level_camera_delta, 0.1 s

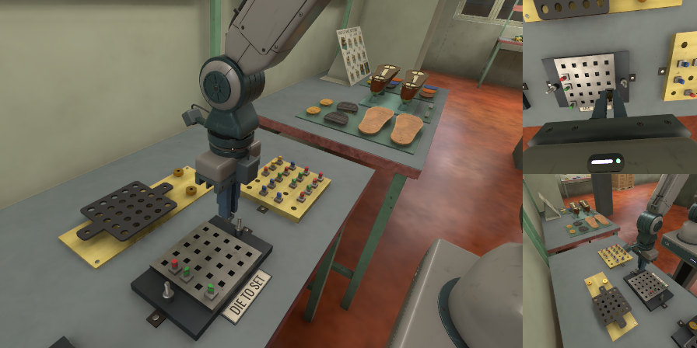R -27 340 397, 0 100 0, 54 0 84, 10. Base. Camera 448, 5 55 83, 100 -9 0

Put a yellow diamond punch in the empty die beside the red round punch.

R459504465500500500490 B500500500
